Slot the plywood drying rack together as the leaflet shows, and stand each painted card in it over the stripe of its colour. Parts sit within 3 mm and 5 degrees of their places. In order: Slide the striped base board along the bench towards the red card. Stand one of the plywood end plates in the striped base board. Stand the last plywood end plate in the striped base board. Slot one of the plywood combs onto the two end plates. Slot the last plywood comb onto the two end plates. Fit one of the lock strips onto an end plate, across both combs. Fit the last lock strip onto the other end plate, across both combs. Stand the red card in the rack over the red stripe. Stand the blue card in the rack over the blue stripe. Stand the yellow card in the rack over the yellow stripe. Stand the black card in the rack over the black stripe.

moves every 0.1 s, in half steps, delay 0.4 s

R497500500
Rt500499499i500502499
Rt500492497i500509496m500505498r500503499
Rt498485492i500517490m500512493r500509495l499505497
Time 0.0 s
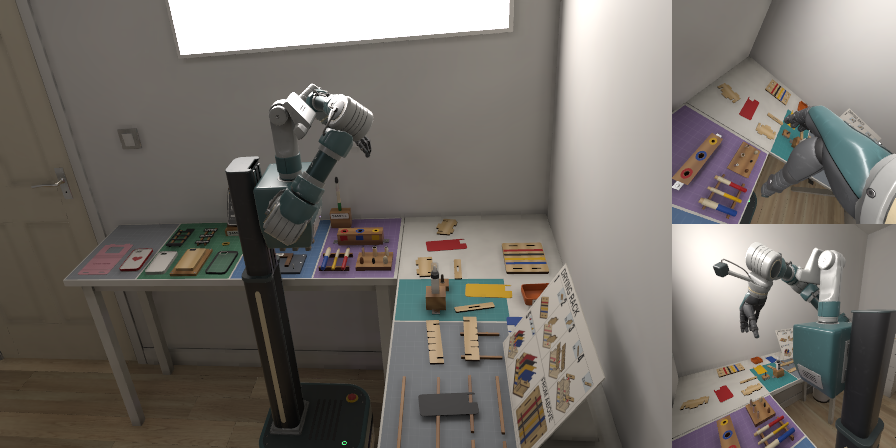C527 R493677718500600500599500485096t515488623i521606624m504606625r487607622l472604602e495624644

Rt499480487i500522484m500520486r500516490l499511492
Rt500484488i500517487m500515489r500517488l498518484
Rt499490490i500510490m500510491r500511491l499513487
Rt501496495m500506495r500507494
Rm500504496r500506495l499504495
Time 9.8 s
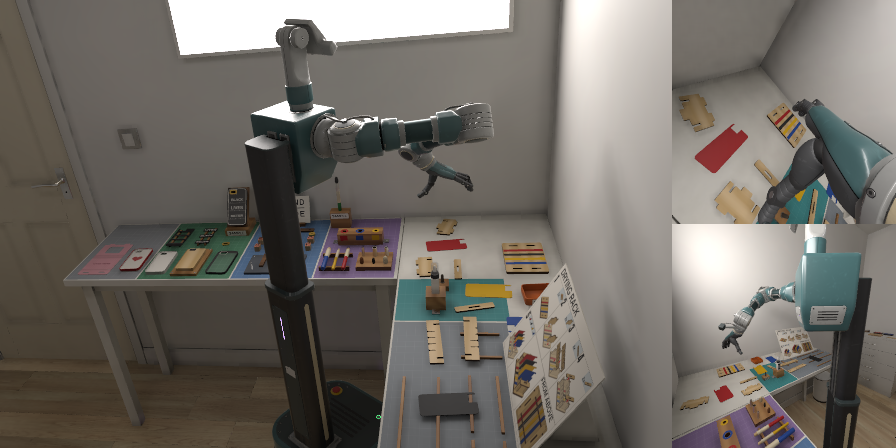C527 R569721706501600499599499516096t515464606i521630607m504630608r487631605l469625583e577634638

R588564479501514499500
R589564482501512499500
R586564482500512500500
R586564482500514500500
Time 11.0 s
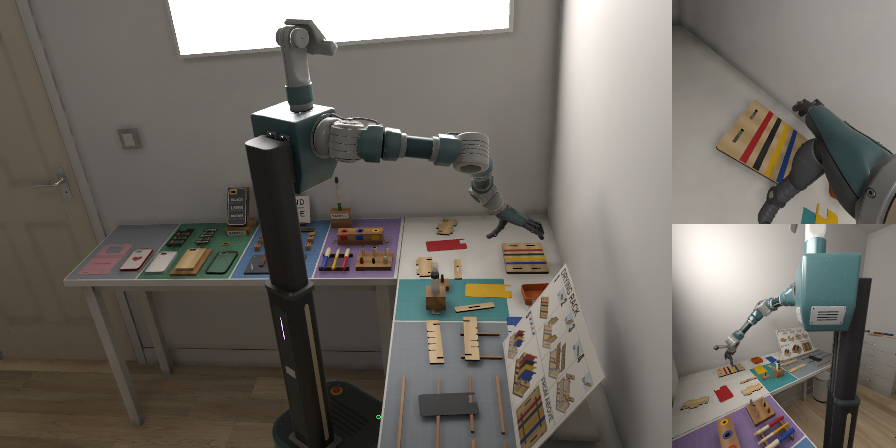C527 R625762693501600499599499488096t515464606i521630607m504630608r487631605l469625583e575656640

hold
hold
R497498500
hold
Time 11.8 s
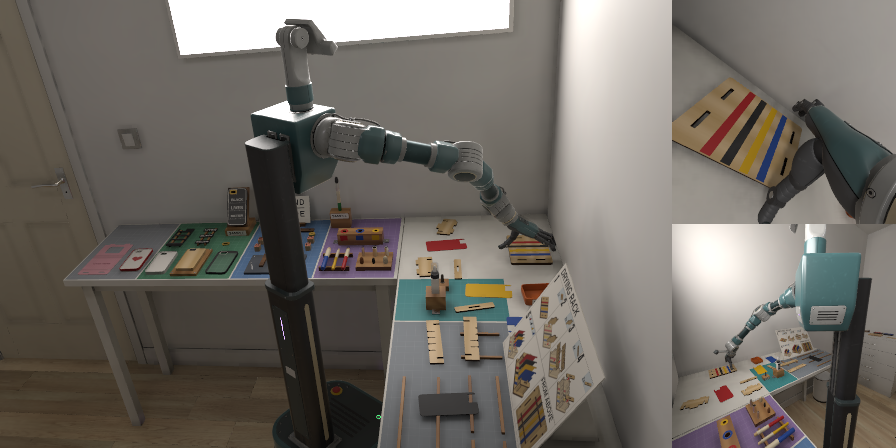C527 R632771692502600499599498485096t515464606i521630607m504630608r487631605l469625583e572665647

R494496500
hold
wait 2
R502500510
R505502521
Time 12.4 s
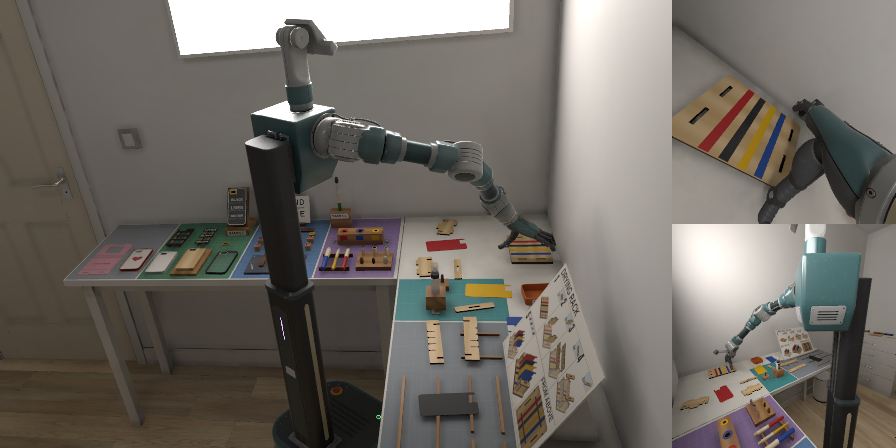C527 R632771692502600499599498485096t515464606i521630607m504630608r487631605l469625583e572665647

R513504539499500499500
R519504548
R516502545499500499500
R508502529
R503500514499502499500
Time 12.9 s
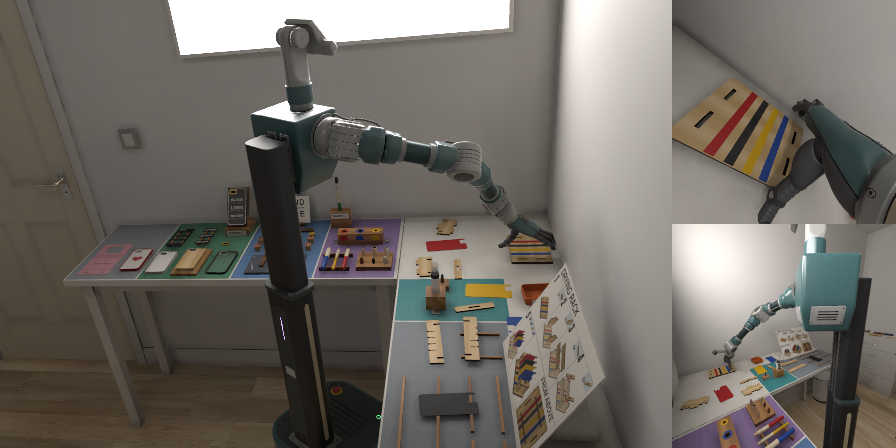C527 R633772694502600499599498485096t515464606i521630607m504630608r487631605l469625583e572666649

hold
hold
hold
hold
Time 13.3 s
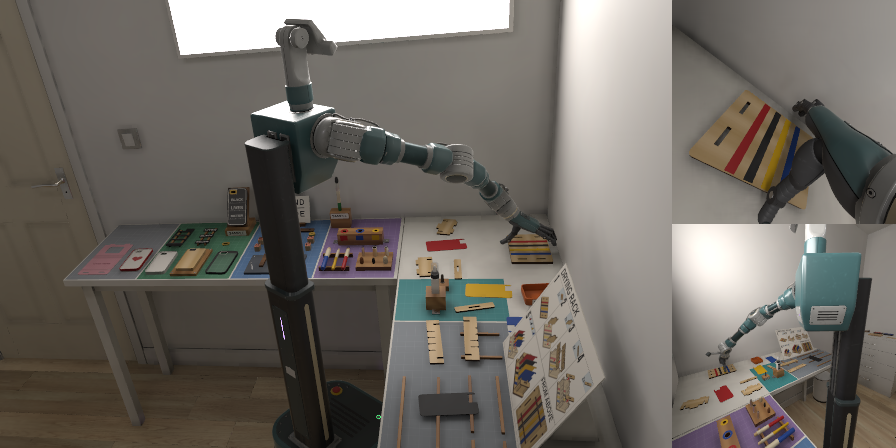C527 R637773702502600498599497485096t515464606i521630607m504630608r487631605l469625583e568671658

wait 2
R500504500t500501501i500499500m500499501r500499501l500499501
R501512499500498500500
R501520499
R501520499
R500516500
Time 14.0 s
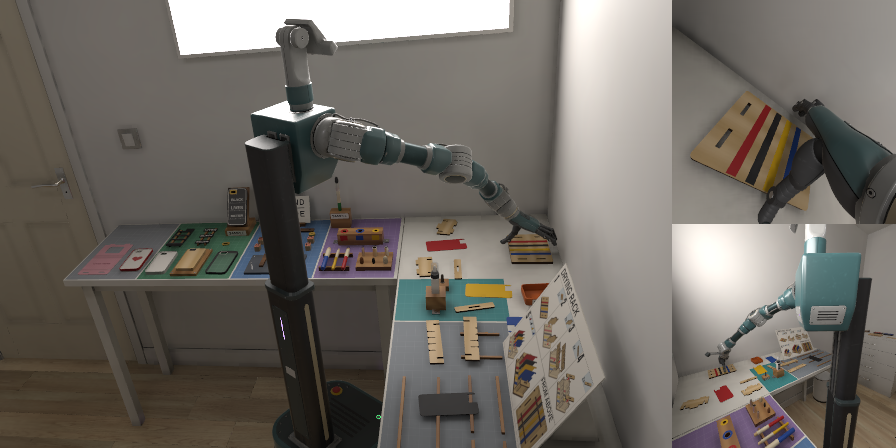C527 R637773703503600497599497484096t515464606i521630607m504630608r487631605l469625583e567671660

R497510500
R496504499500500500500
hold
hold
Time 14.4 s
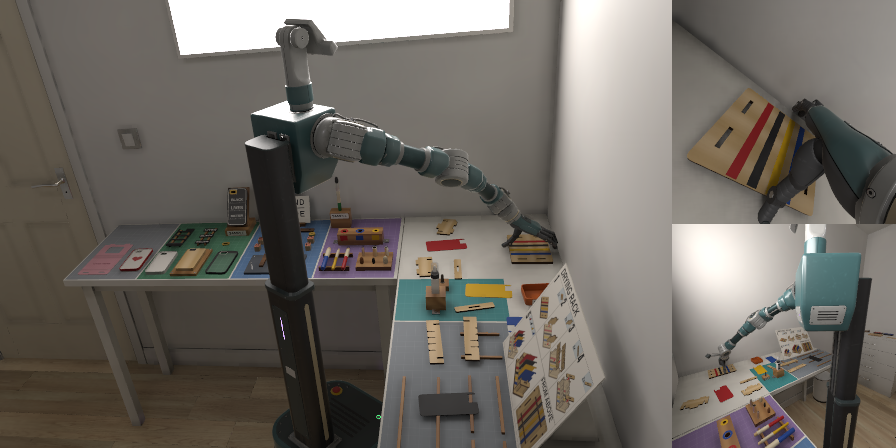C527 R638776702502600497599497485096t515464607i521629607m504629609r487630606l469624584e565676663

hold
hold
hold
R497494500
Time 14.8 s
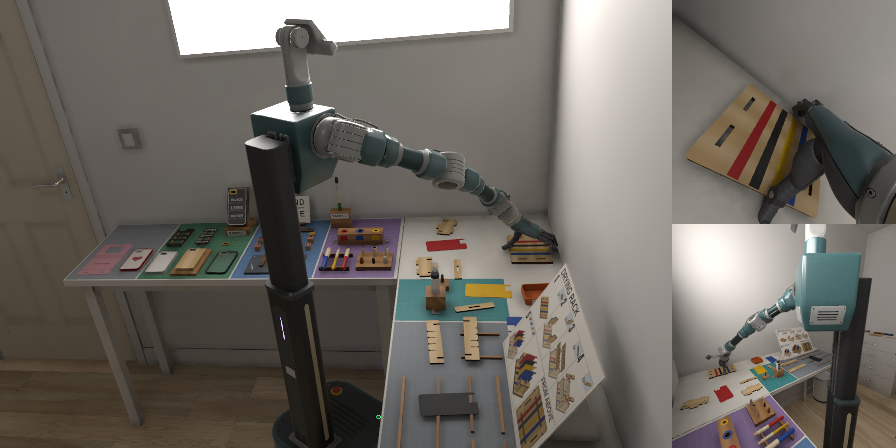C527 R638778702502600497599498485096t515464607i521629607m504629609r487630606l469624584e563678664

hold
R496496499
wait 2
Rt500505505i500495505m500495505r500493505l501497504
Rt500511509i500489509m500490509r500488509l502492509
Rt500511509i500488510m500488510r500487510l502492509
Rt500510506i500493505m500492506r500493505l502491509
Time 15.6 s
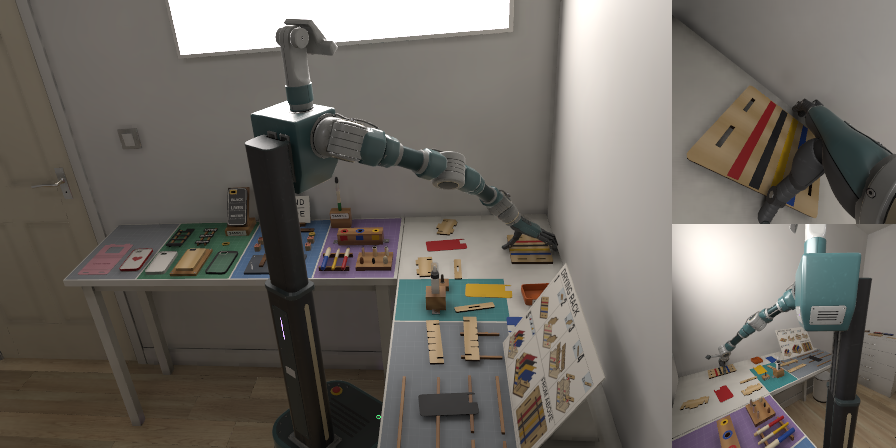C527 R638778702502600497599497485096t515464607i521629607m504629609r487630606l469624584e563678664

Rt500503503i500499501m500499500
Rt500498498i500498500m500499499
Rt500500498i500497501r500499500
Rt500501499i500495502m500496502r501500500
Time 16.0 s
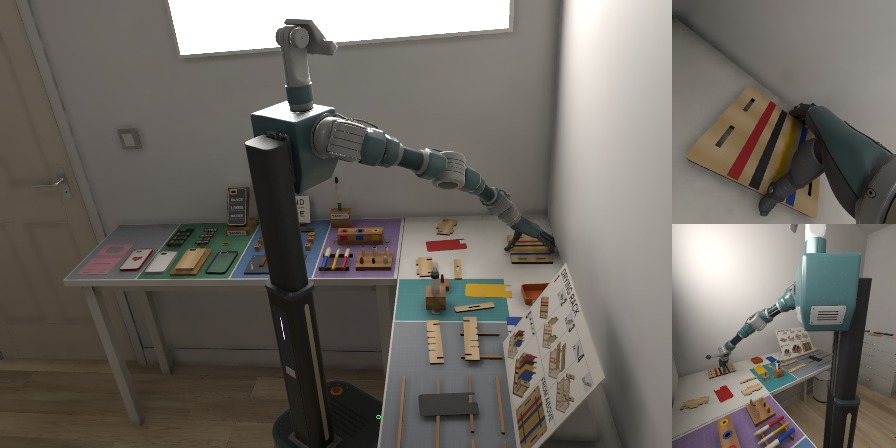C527 R638778702502600497599497485096t515473615i521620616m504621618r487619615l471617593e563678664

Rt500505503m500496502r500501500l500498502
Ri500497502
Rt500505502r500499501
Rt500504502i500495503r500498501
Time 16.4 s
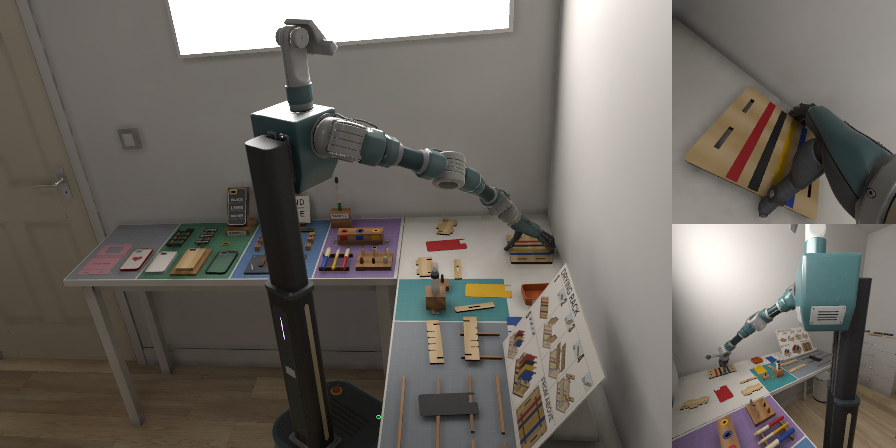C527 R638778702502600497599497485096t515471613i521619616m504620617r487618615l472612597e563678664

Rt500504502i500494503m500495502r500497501
Rt498503501i500493503m500494502
hold
hold
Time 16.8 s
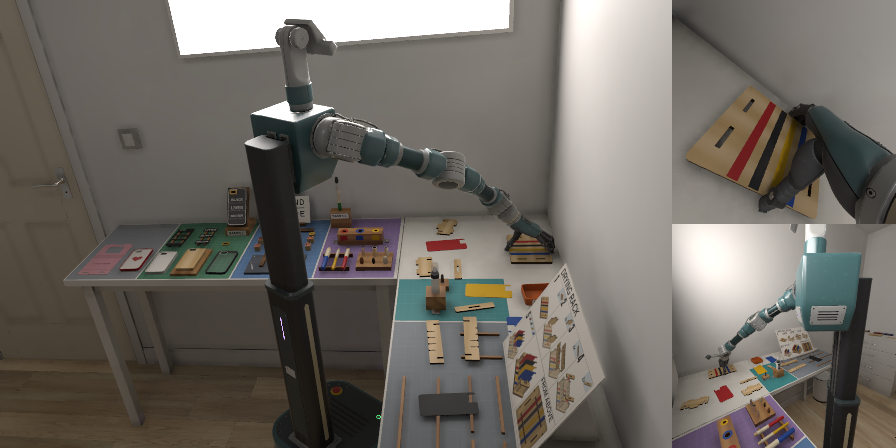C527 R638778703502600497599497485096t515474615i521620616m504620617r488619615l472609599e563678664

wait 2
R490500496
R484500493t496502500m501493502
R474500487
R463500481t496499499i500495503m501493502e523470467
R454500476e524468462
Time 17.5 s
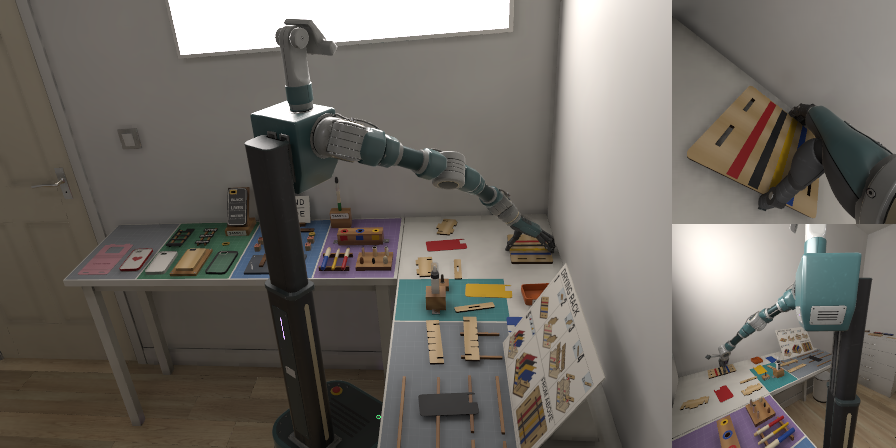C527 R638778703503600497599497485096t516475616i521620616m504621618r488619615l472609599e563678664

R448500473t499499499e521472460
R447502472t501500500i500496501m499495502e516478460
R448502473i500497501
R448502473
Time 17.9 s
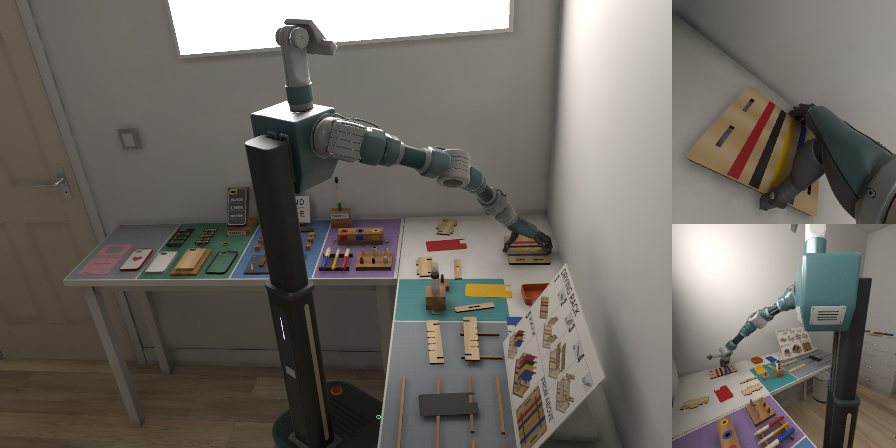C527 R634777701503600498599496485096t514476615i521619616m505621617r488618615l472609599e567674659

R447504472
R447504472t500503502i499496503m499494503l499499501
R448504473
R448504473i499494503
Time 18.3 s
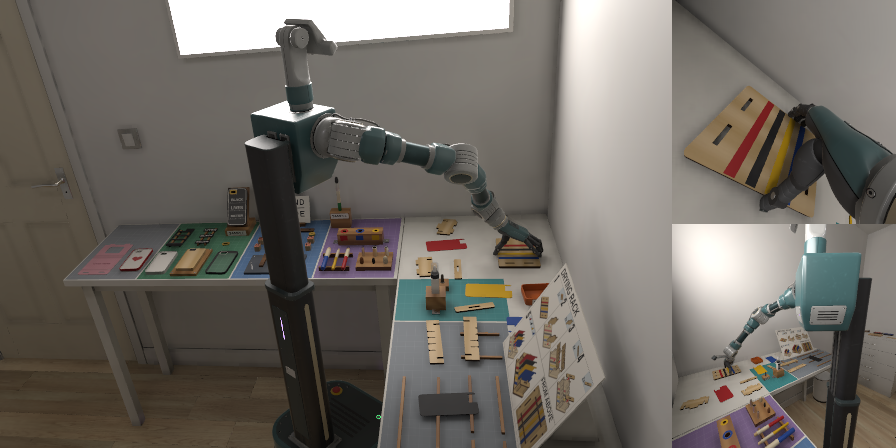C527 R625777696503600498599496485096t514475615i521618617m505619618r488617615l472609599e570668652

R450504472e500504462
R458506477t500504501i500491504m500491503l500499501
R470506483t500505502i500492504l500497502
Rt500505502i500492503m500492503
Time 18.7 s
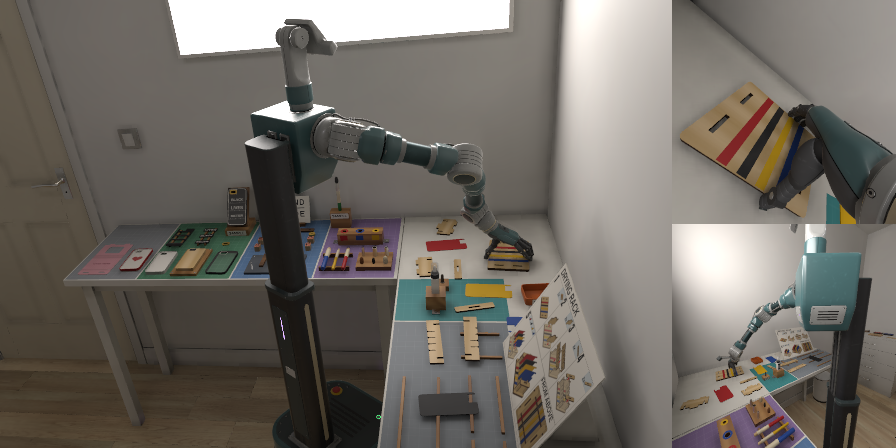C527 R616777691504600498599496485096t515476616i521619617m504620618r488617615l472608600e572666645

Rt500504502
R491508495
Rt500505502i499493504m499491504
hold
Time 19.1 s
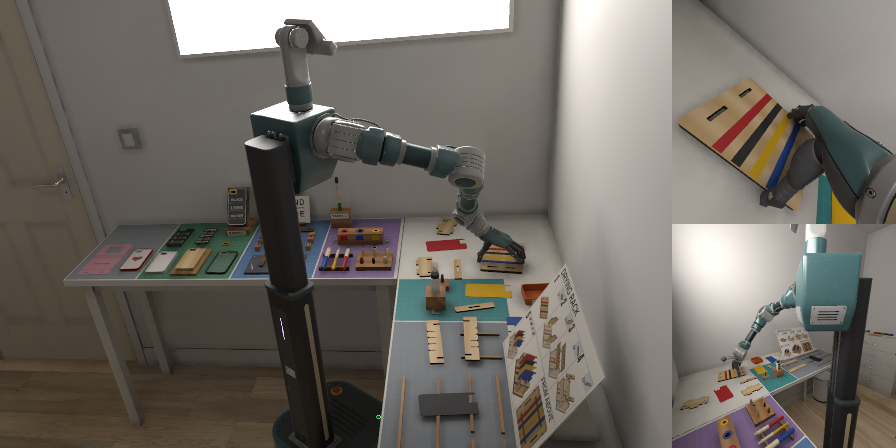C527 R609777688504600498599495485096t515480617i521615619m504619619r488616615l471607601e572666639

Rt499504501i499492503l500499501
Rt499503501i500492503m499489504
Rt499501501i500493503r500501500l501498501
Rt499499500i500494502m500490503
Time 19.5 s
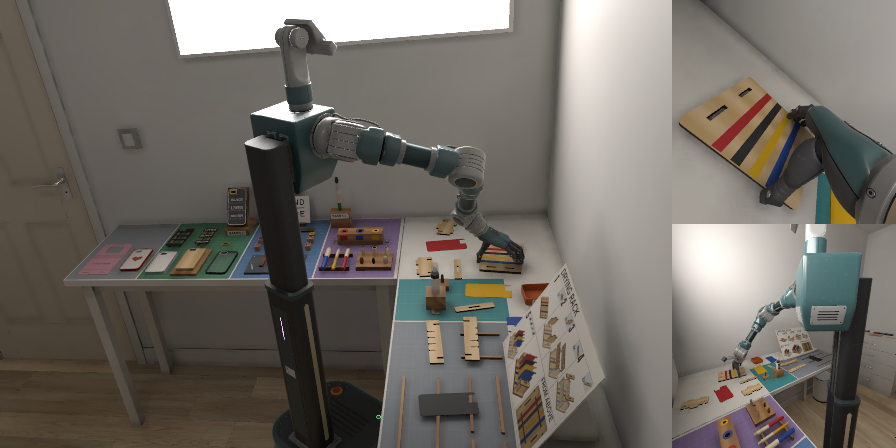C527 R608776687504600498599495485096t516481619i521614620m505619620r488616615l471605602e572666639

Ri500495502m499491503
Rt499500500
R493506496t501498499i500499500m499495501r500501499l499506496
R493502496t505494497i500504497m499500498r500503498l499510494
R493490496t500494496i500508494m499503495r500505497l499513491
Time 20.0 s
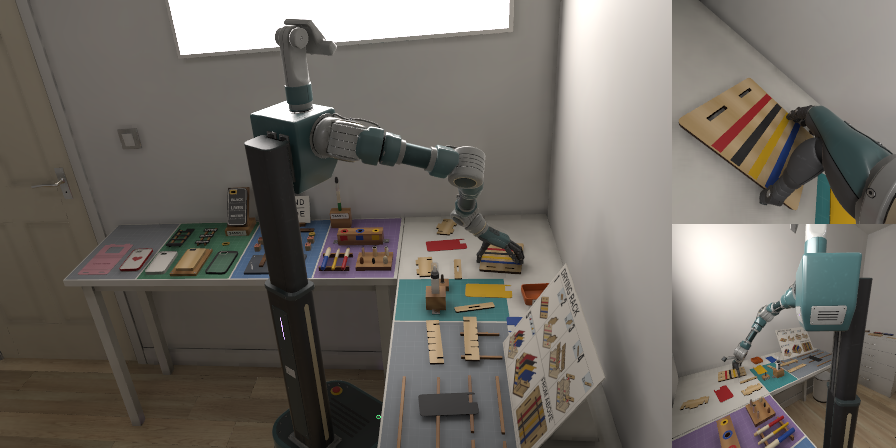C527 R608776687505600498599495485096t516480619i521613620m505618620r488617615l473601604e572666639

R494478497t499494496i500508494m499503495r500504497l500510492
R499462499t495497498
R497456500t499499499i500502499m500501499l500504496
R499462499
R500476500
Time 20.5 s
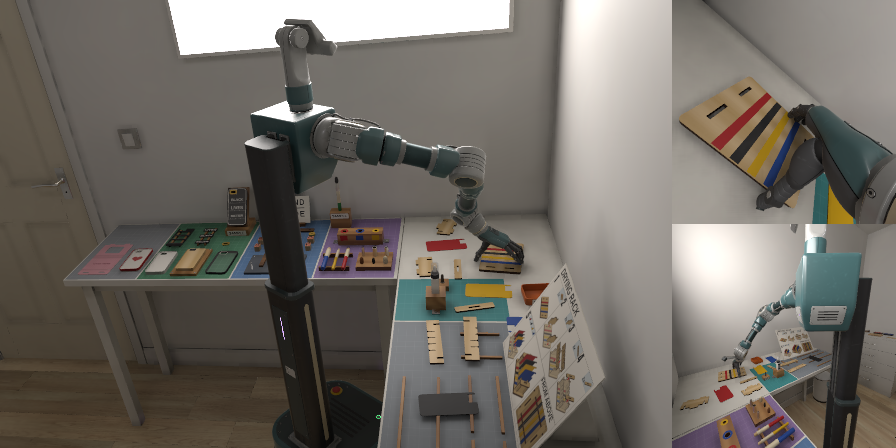C527 R607775687503600498599497485096t517474615i521618616m504620617r488621613l472611597e572665638

R499488499
R497494500
R497498500l499504497
hold
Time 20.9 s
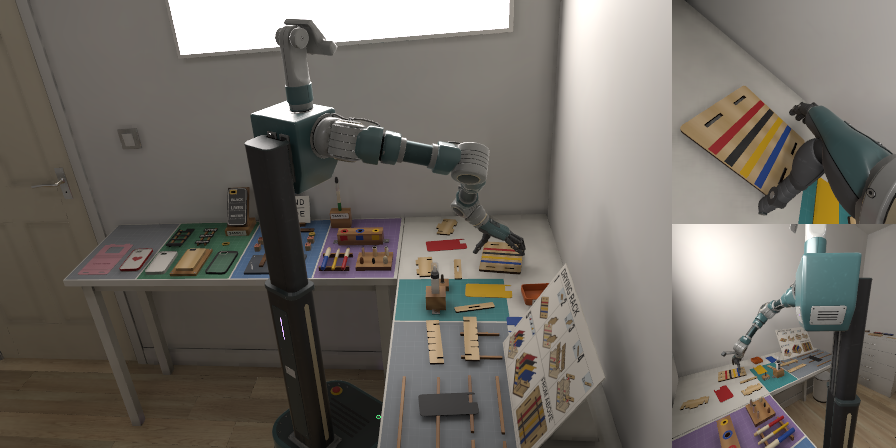C527 R608768687502600498599497485096t515472614i521622614m504622615r487623612l473613596e573661634

Rl499504496
hold
R499500499
hold
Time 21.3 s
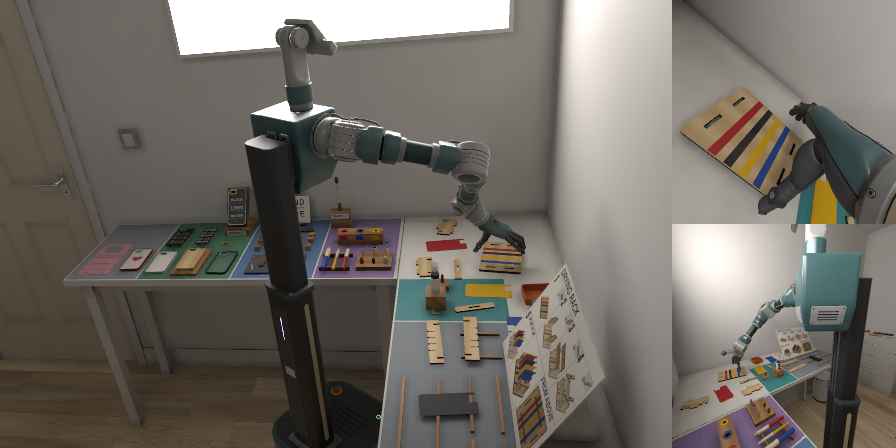C527 R608767687502600498599498485096t516472614i521622614m504622615r487623612l472616594e574660633

R499500499
hold
hold
Ri499499501m500499501
Rt500503503i498495504m500488503r500491503l500499502
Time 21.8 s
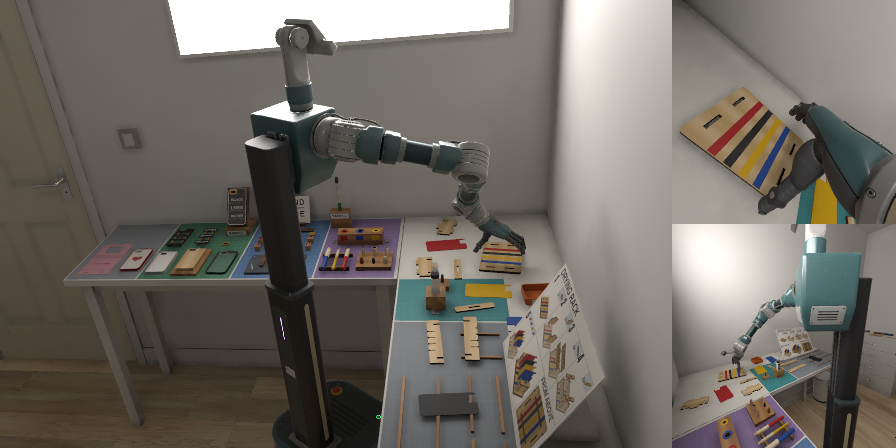C527 R608767687502600498599498485096t516472614i521622614m504622615r487623612l471618591e574660633

Rt502508506i496490507m500446495r500457505l501481512
Rt500512508i495486508m502430474r501425480l505441511
Rt501512506i496488506m503442460r502432456l507425482
Rr501463453l505445458
Rt499504502m501493485r500491474l503478463
Rm500498493r501499494l501498481
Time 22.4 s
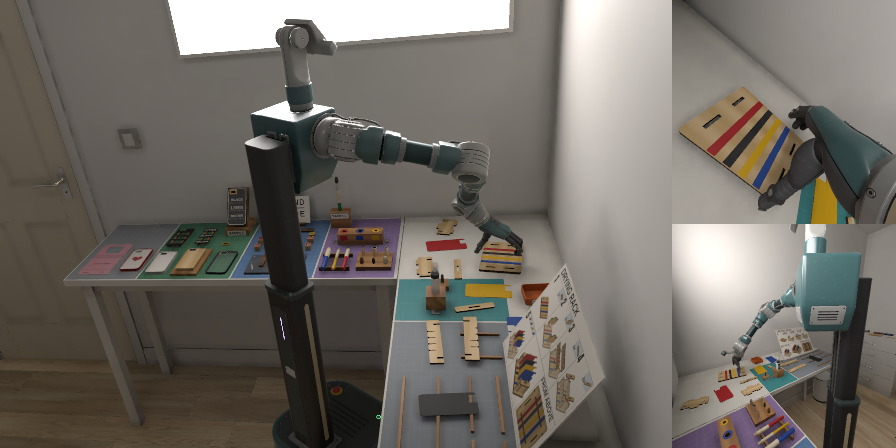C527 R608767687502600498599498485096t516477618i518616619m503586617r488594617l472607600e574660633

Rm500499495r501500498
Rr501500498l501500496
Rl500500498
Rr500500498
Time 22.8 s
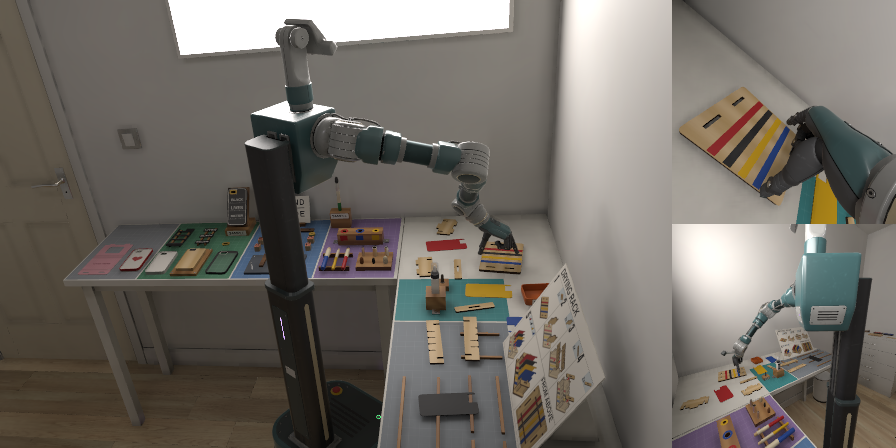C527 R608767687502600498599498485073t516487623i515606624m506544579r489540569l478539565e574660633

Rl500500499
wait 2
R494484500500496500500t500505501i500495501e503486494
R486470500501490501500t500511502i500489502e504476479
R467476500506472505500t500511501i500489501e502476460
R446494502510452510500t500511500i500487496e497484448
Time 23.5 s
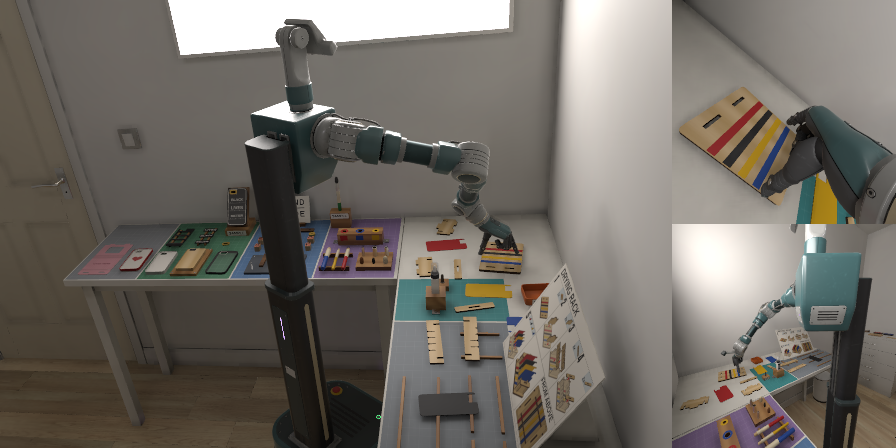C527 R608767687502600498599498485072t515488623i515606624m506543574r490540566l479539560e574660633

R434506501513442512500t500510494i500488490e494486445
R429508502513438512500t499511488i500488484e493488449
R428508504515438514500t501512483i500494489e491490454
R428508504515438514500t500505491i500497493e487500452
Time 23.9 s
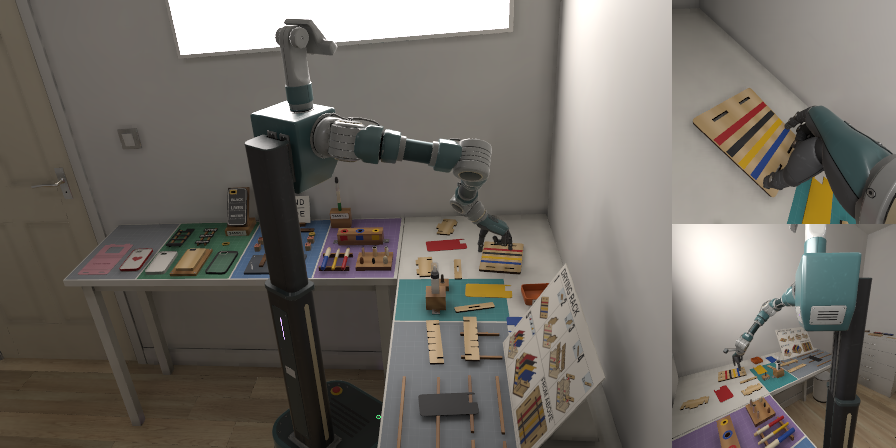C527 R604764687500600500600501498055t515499625i515594625m506543574r490540566l479539560e574657629

R429510502513438515500t500503494i500499498e487502458
R432510502513436512500t499502500i500497500m500500499r500500499l500500499
R432508505513436512500t500501498i500499499m499500500l501500500
R429510505515438514500t500501500i500498498m499500500
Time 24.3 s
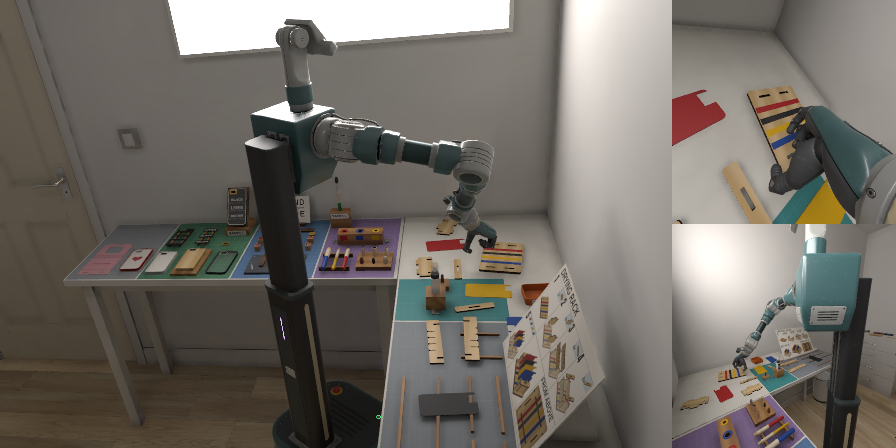C527 R589765688488599507591508541033t516514611i516580610m506543574r490540566l479539560e573654619

R431510506515438514500t500503500i500497498m500500498r500500498l500500499
R429512505515438514500t500500499i500501500m501500500r500500501l500500501
R431510506512438514500i500502500r500500501l500500501
R432512505512442514500i500502500l500500501e504518528
